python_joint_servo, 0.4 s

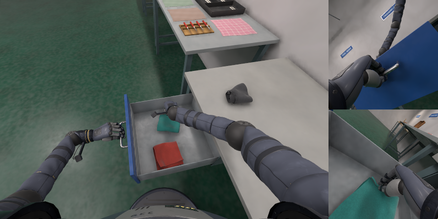R joints 49 7 -88 49 9 -37 76, 638 -19 624, 13 2 -99, 98 13 14, 0, tips 15 40 125, 21 52 126, 4 53 126, -13 47 121, -28 49 109. L joints 8 32 -17 61 128 -80 -114, 438 211 703, 16 -75 -65, -15 63 -76, 0, tips 15 -42 123, 20 -49 124, 4 -48 122, -13 -50 120, -27 -59 109. Torso joints 669. Base. Head 0 54. Camera 125 1 1371, 59 0 -81, 0 -100 0
right.servo_j([0.862, 0.123, -1.534, 0.861, 0.151, -0.652, 1.328])
right.gripper.move(0.000)
right.move_thumb(0.015, 0.040, 0.125)
right.move_index(0.021, 0.052, 0.126)
right.move_middle(0.004, 0.053, 0.126)
right.move_ring(-0.013, 0.047, 0.121)
right.move_little(-0.028, 0.049, 0.109)
left.servo_j([0.148, 0.564, -0.289, 1.060, 2.236, -1.396, -1.983])
left.gripper.move(0.000)
left.move_thumb(0.015, -0.042, 0.123)
left.move_index(0.020, -0.049, 0.124)
left.move_middle(0.004, -0.048, 0.122)
left.move_ring(-0.013, -0.050, 0.120)
left.move_little(-0.027, -0.059, 0.109)
torso.move(0.669)
base.move(0.000, 0.000, 0.000)
head.move(-0.001, 0.944)

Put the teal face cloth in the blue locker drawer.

right.servo_j([0.847, 0.117, -1.527, 0.852, 0.097, -0.651, 1.368])
right.move_thumb(0.017, 0.056, 0.118)
right.move_index(0.020, 0.043, 0.123)
right.move_middle(0.005, 0.047, 0.124)
right.move_little(-0.028, 0.050, 0.109)
left.servo_j([0.139, 0.571, -0.285, 1.080, 2.239, -1.387, -1.975])
left.move_thumb(0.025, -0.078, 0.103)
left.move_index(0.019, -0.029, 0.112)
left.move_middle(0.005, -0.045, 0.120)
left.move_ring(-0.012, -0.048, 0.120)
left.move_little(-0.027, -0.057, 0.108)
head.move(-0.001, 0.942)
